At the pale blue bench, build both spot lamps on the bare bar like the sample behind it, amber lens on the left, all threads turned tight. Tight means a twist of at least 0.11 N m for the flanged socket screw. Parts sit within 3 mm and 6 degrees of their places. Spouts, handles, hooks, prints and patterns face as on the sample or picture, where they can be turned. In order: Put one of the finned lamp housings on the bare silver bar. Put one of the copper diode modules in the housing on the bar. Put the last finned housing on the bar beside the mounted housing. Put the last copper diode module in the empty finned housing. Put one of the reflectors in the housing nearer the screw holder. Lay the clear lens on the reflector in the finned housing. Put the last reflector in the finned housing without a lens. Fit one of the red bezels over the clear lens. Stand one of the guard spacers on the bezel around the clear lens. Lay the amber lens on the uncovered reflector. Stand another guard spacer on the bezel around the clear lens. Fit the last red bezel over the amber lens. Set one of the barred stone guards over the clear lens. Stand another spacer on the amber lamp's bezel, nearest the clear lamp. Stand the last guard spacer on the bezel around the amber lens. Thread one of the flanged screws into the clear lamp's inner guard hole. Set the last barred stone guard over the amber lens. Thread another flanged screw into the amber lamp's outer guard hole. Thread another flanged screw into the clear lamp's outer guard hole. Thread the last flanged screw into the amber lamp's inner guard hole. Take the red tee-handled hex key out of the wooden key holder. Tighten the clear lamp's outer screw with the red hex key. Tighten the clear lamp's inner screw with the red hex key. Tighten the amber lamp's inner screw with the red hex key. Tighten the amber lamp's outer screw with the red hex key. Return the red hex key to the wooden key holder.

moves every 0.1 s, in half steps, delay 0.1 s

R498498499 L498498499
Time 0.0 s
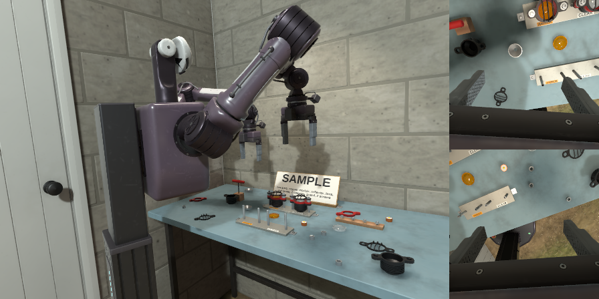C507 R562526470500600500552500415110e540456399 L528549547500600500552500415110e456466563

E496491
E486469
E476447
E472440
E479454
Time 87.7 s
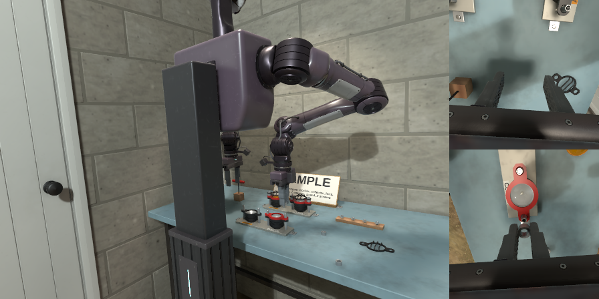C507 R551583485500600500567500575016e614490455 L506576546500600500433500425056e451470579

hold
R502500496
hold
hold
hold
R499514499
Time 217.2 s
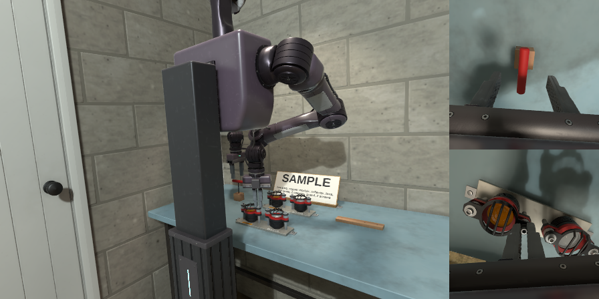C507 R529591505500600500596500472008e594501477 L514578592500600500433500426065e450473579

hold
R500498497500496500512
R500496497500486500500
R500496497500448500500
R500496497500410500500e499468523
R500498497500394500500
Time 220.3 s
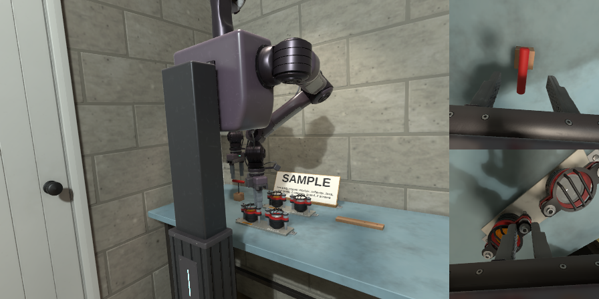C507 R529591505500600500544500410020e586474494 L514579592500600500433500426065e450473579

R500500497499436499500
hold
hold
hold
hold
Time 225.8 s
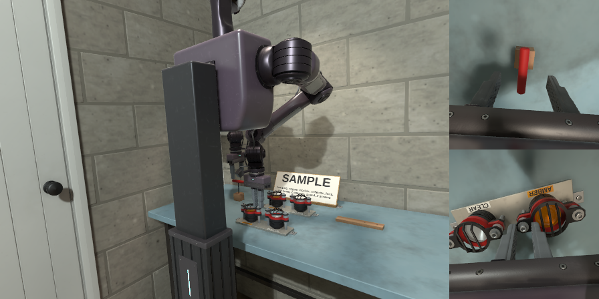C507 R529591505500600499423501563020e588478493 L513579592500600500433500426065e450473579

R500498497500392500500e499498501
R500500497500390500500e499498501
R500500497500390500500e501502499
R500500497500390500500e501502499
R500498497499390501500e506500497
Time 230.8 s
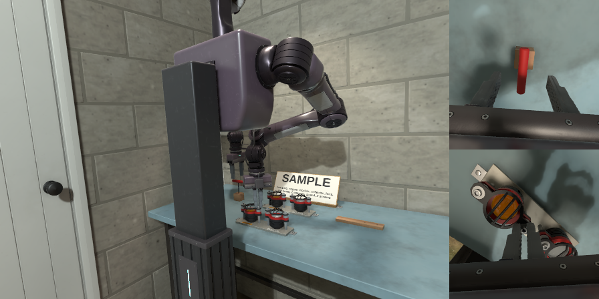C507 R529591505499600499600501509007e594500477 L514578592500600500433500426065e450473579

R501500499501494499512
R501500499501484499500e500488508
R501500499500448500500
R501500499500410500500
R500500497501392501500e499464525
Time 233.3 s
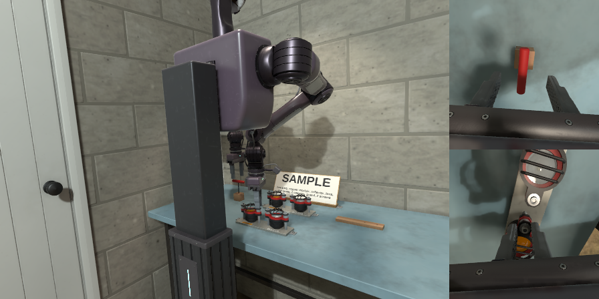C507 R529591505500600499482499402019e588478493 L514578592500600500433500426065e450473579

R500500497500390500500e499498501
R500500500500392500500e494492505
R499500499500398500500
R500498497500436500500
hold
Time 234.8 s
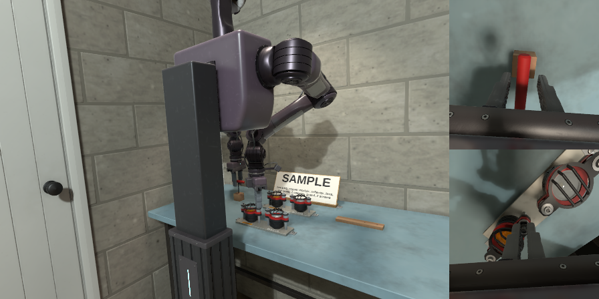C507 R529591505500600500504500400008e590483490 L513591592501600499433500426038e454479579

R499498501501610499500 L499536499
R499500501501610499500 L500522497
R499500501503610500500 L500508497
R499500501503610500500
R500500503503610500500
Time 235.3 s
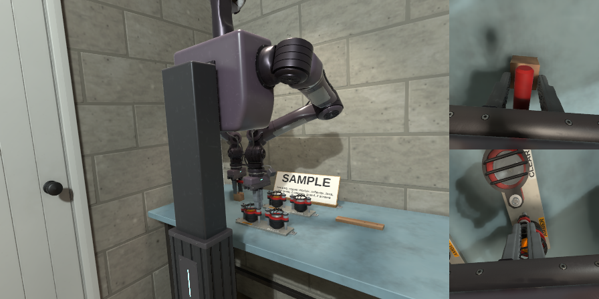C507 R529591504501600499416500446008e593494483 L513600592501600499433500425038e457483578

R501500501501610499500e502512490
R501500501501608499500e500494503
R501500501501608499500e500498500
R501500501501610499500e501496501
R501500501501610499500e501498501
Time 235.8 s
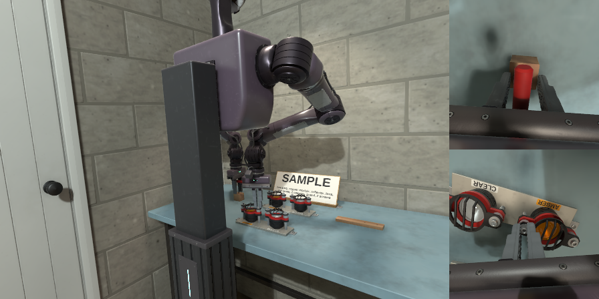C507 R529591504500600499416501554008e593497480 L513600592501600499433500425038e457483578

R501500501501610499500e501498501
R503500500501610499500e501496501
R503500500501610499500e501500499
R503500500501610499500e501500499
R503500500501610499500e500504497
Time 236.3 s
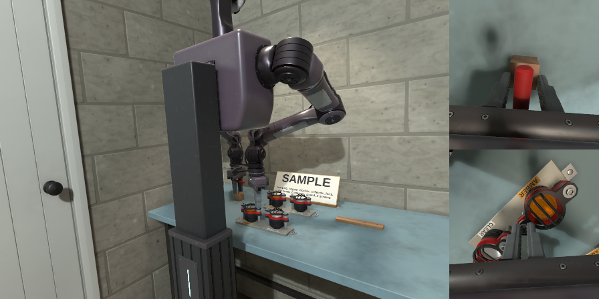C507 R529591505499600499505501600008e594498480 L513600592501600499433500425038e457483578

R503500500501610499500e499498501
R501500499500610497500e499500501
R501500499500610497500e499500501
R501500499501610499500e504502496
R501500499501602499500e503498500
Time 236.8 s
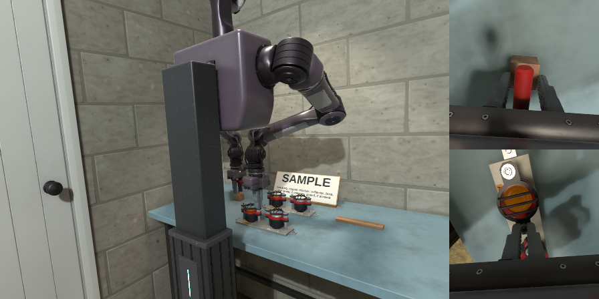C507 R529591505500600499588500547009e594498479 L513600592501600499433500425038e457483578

R501500499500566500497
hold
hold
hold
hold
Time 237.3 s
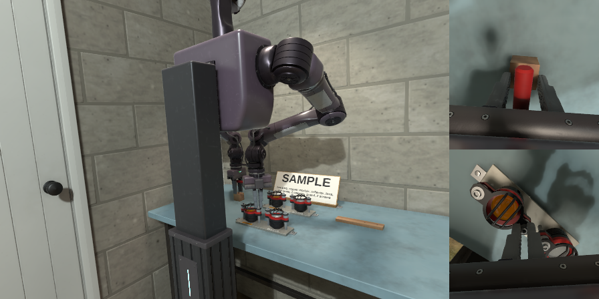C507 R529591505500600499600500509008e594498479 L513600592501600499433500425038e457483578

hold
R500500497500500500512 L500498497500500500462
hold
hold
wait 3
R500492497 L500494497
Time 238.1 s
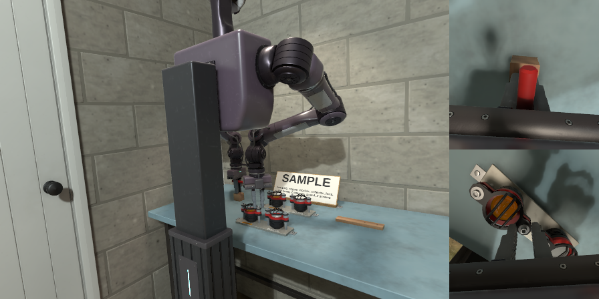C507 R529592505500600499600500509020e594499479 L513600592501600499433500425013e457483578

R500480497e504480510 L500488497
R506460497e510452520 L500478497
R514440495e516428523 L499468499
R530438492e531426507 L499458499
R552454488e546444480 L500450497
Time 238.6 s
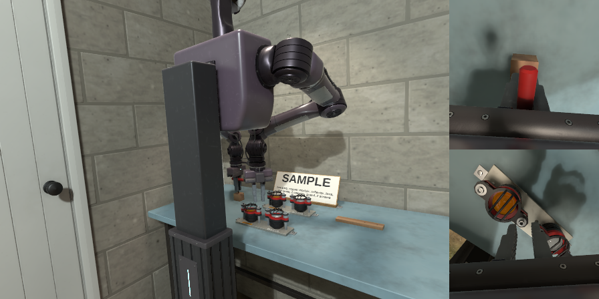C507 R531581505500600499600500509020e598485483 L513595592501600499433500425013e454480578

R576472485 L503450492
R593488483 L506456483500498500500
R601498481 L510468467500494500500e503486503
R603500480 L515482446501488501500
R604500481 L525488426501484501500
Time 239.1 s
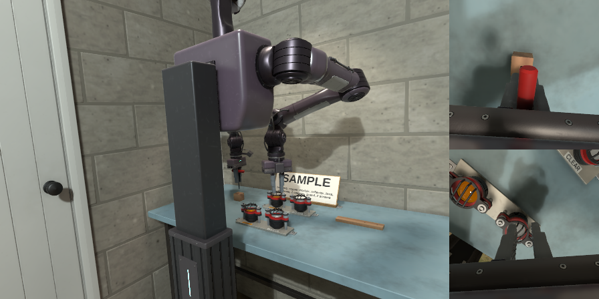C507 R555577501499600499600501509020e614477464 L515584587501600499436500423013e452475579

R603500482 L530490408500482500500
R604498481501498499500 L533490400500480500500
R604500481 L533490397500480500500
R604500481 L533488397499480501500
R603500482 L533488397499478501500e559516500
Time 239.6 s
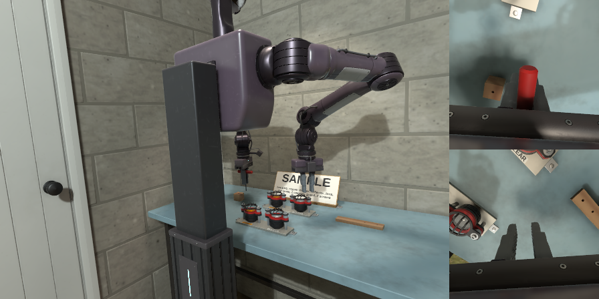C507 R583577497500600500599500510020e622471442 L523582562501600500451500413013e460480579

R603498482 L535488398500478500500e567518496
R601498484 L535488398500480500500e573522491
R594500485 L533490397500480500500e580522487
R583498487 L532490398500478500500e596500483
R560498489 L532488398500478500500e606486477
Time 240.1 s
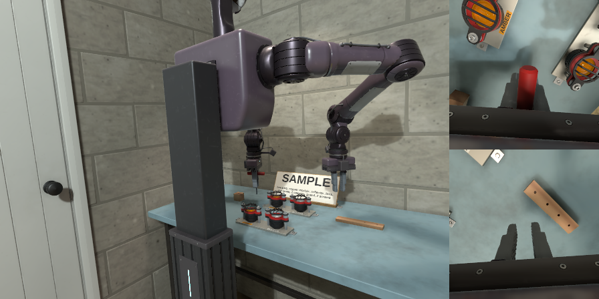C507 R611577492500600500599500510020e623468430 L533579534500600500469500405013e482484576

R539498492 L533488400500478500500e609480469
R520498495 L530492400499478501500e607484457
L530492400499480501500e603484447
L532494401499480499500e592494438
L532496401499478499500e586494431
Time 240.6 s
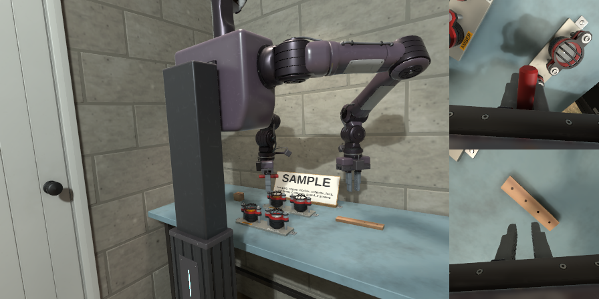C507 R619577491500600500599500510020e623467428 L543577506500600500488500401013e511480563

L529498407500480500500e574498430
L524498422500484500500
L517498441500488500500
L509498465499492499500
L502498482499496499500
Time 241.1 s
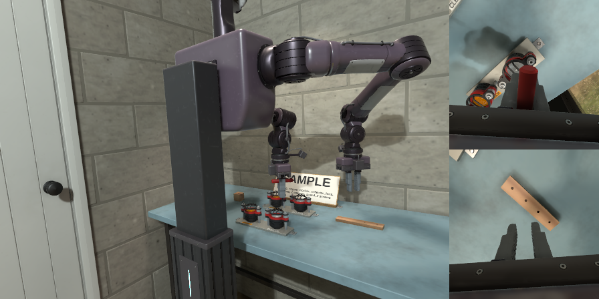C507 R619577491500600500599500510020e623467429 L550576485499600500504500400013e524482548

hold
hold
hold
hold
hold
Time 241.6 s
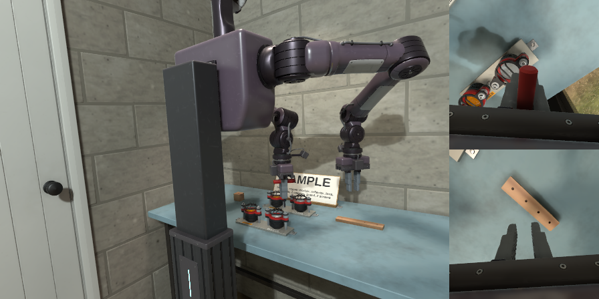C507 R619577491500600500599500510020e623467429 L551576484500600500505500400013e525483548

hold
R496498501 L497500503
hold
hold
hold
R496498498 L497506500
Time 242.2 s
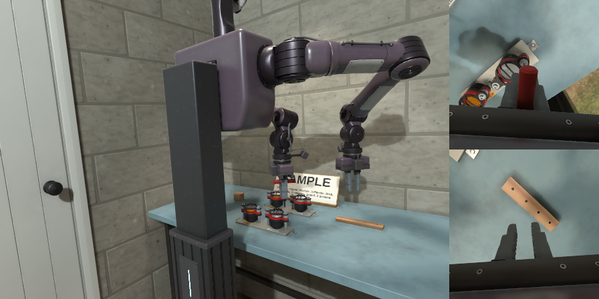C507 R619577491500600500599500510020e623467429 L551577484500600500505500400013e525483548

L499514501
L500518500
L499518499
L496514498
L497510500
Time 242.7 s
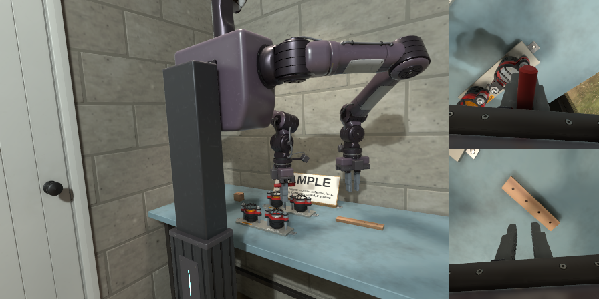C507 R619577491500600500599500510020e623467429 L551581484500600500505500400013e524485547

L497506500
L497504500501506499500
L496504501501538499500
L497504503500574500500e512474495
L498500504500590500500
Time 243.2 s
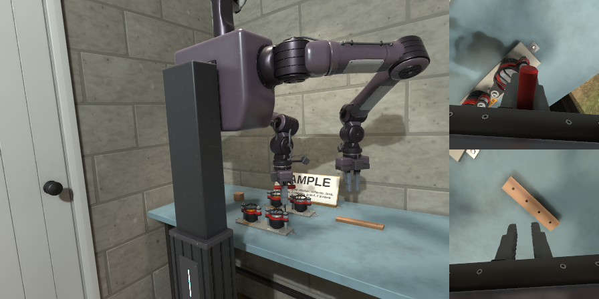C507 R619577491500600500599500510020e623467429 L551582484500600500485500401013e526483546

L498500504500592500500
L500500503501592499500e507488493
L500500503501592499500
L500500503501594499500e501498499
L500500503501594499500
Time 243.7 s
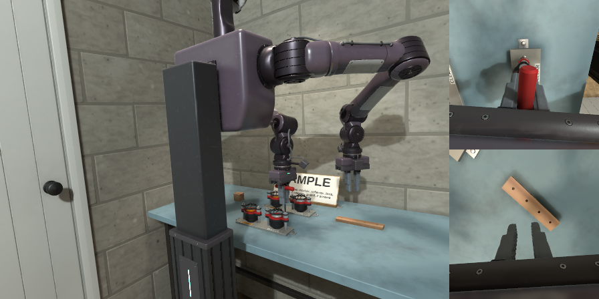C507 R619577491500600500599500510020e623467429 L551582485500600499414500449013e527478546

L501500501501592499500e500500500
L501500501501594499500
L500500500501594499500e499504501
L499500499501592499500e500506497
L500500497501592499500e499506501
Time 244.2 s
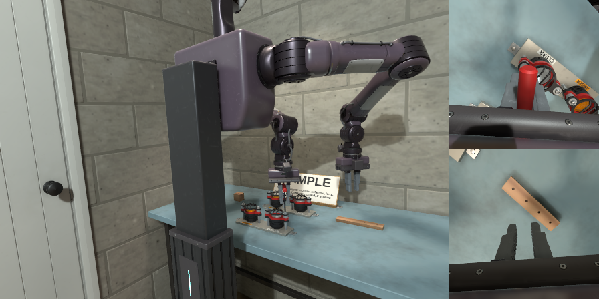C507 R619577491500600500599500510020e623467429 L552582485500600499403500526013e527478545

L500500497500594500500
L500500497500594500500e503500494
L500500497500594497500e497510500
L500500497500594497500e499504501
L500500497499594499500e501498499
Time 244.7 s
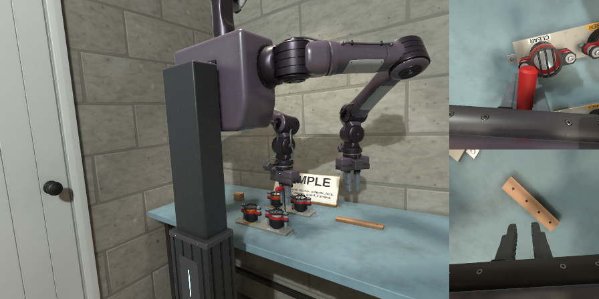C507 R619577491500600500599500510020e623467429 L552582485500600499465500594013e528478545

L500500497500596497500e501498499
L499500496501600499500e500506497
L497498500500470500500e500500500
hold
hold
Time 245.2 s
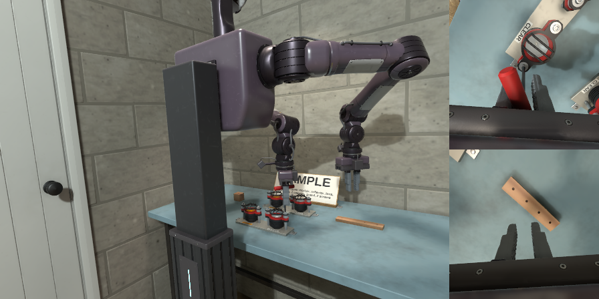C507 R619577491500600500599500510020e623467429 L553582485500600499493501600016e527479545

hold
hold
L496498501500474500500
L497498503500446500500
L497488503500462500500
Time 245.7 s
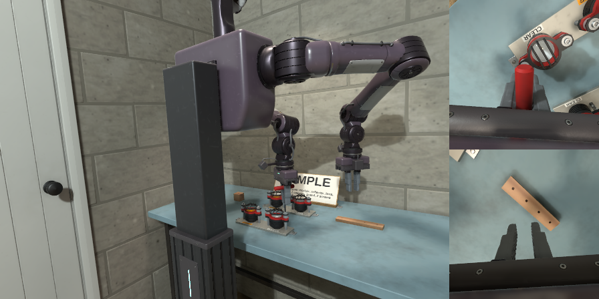C507 R619577491500600500600500510020e623467429 L553582485500600499471501596013e526481546

L496478501500484500500
L494474503500486500500
L493474504500478500500
L490482507500460500500
L485492508500442500500e489506512
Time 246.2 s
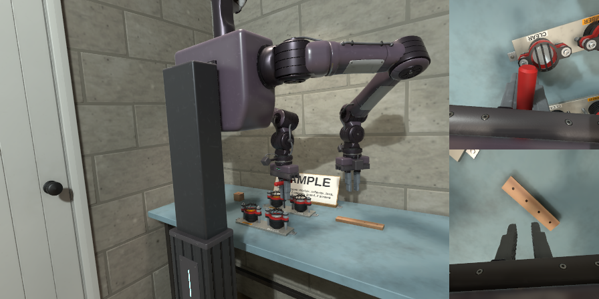C507 R619577491500600500599500510020e623467429 L552577486500600499449501586013e524481549

L480498510500424503500e492494512
L477500513500414503500e491494514
L478500514500408500500e489494515
L475500514500406500500e483502520
L475498514500408500500e485498519
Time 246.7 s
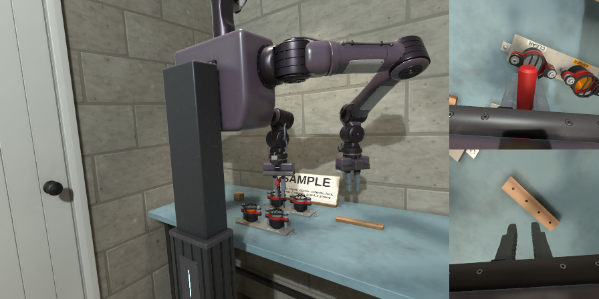C507 R619577491500600500599500510020e623467429 L547577489500600499403501526013e521480553

L477498513501408501500e488498516
L478498514501408501500e482508519
L478500514500408500500e485498516
L477500513500406500500e485498516
L478498514500406500500e482504516
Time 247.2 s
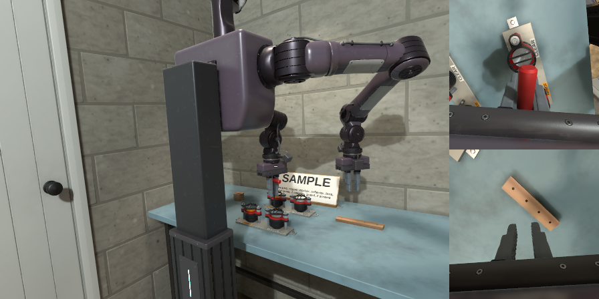C507 R619576491500600500599500510020e623467429 L541576493500600500418500443013e517480557

L477498513500408500500e487496515
L478498514500410500500e484496518
L478500512500422500500e481508515
L481500509500436500500
L488498505500456500500
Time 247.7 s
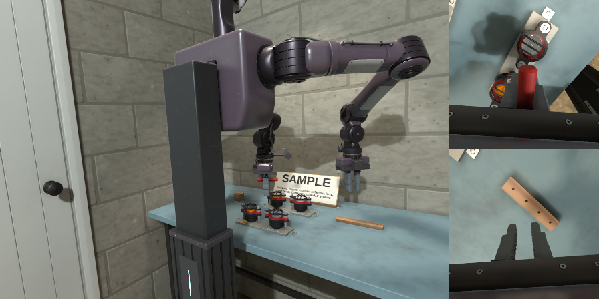C507 R619577491500600500599500510020e623467429 L537577496500600500479500402013e514481561

L494498503500476500500
L496500501500490500500
hold
hold
hold
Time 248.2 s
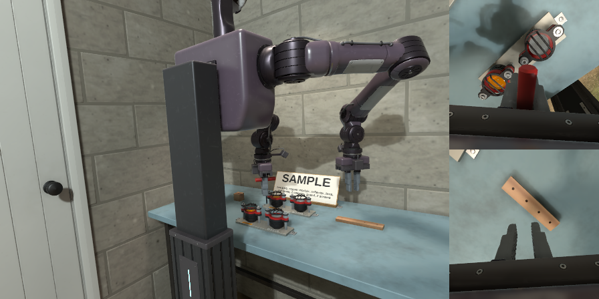C507 R619577491500600500599500510020e623467429 L535577497500600500502500400013e511483562

L499506501
L499514501
L499518501
L499516499
L499512499
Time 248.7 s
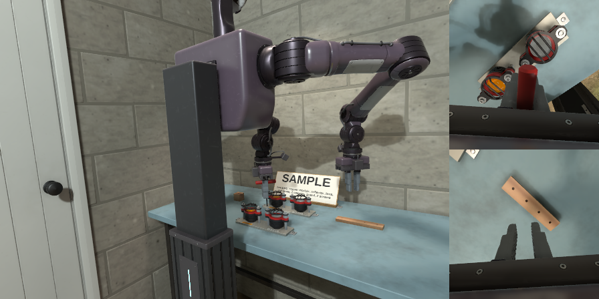C507 R619577491500600500599500510020e623467429 L535580498500600500502500400013e511484562

L497508500
L497506500
L497506500500506500500
L497502500500538500500
L497500503500574500500e511474501
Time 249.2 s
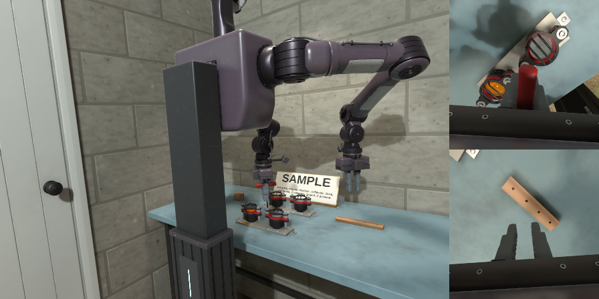C507 R619577491500600500599500510020e623467429 L536582498500600500490500401013e511485561

L498500504500590500500
L498500504500592500500
L500500503500592500500e519466491
L500500503501592499500
L501500504501592499500
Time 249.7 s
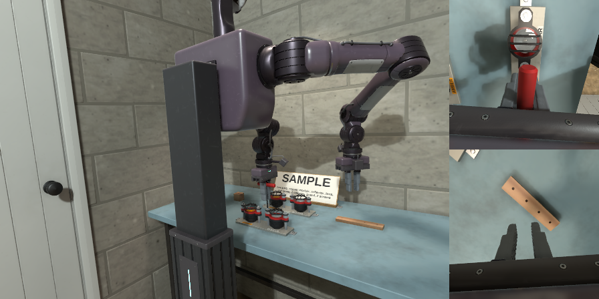C507 R619577491500600500599500510020e623467429 L536582499501600500418500443013e516476560

L503500503501592501500
L501500501503592500500e524468481
L501500501501592499500
L501500499500592500500e521466481
L501500499500592500500
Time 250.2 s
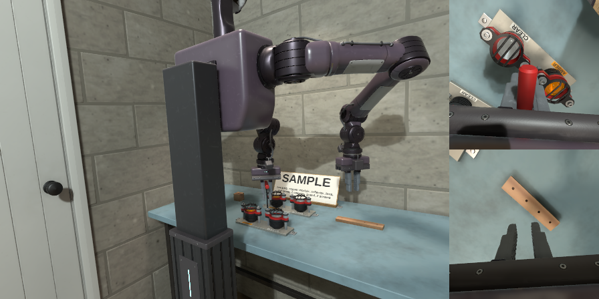C507 R619577491500600500600500510020e623467429 L538582499500600500404500527013e521467555

L500500497500592500500
L502500496500592500500e512486486
L502500496500594500500e506498495
Re500498503 L500500494499594499500e500504500
L500500494499592499500e500506503
